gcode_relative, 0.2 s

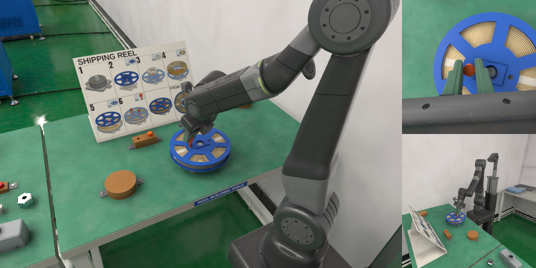R 451 108 909, 38 13 -91, 31 -95 0, 16. Base. Camera -178 408 1464, 69 -37 -62, -46 -89 2

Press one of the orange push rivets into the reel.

G91 G1 X0.1 Y0.1 Z-5.3 A0.0 B0.0 C0.0 S0.0
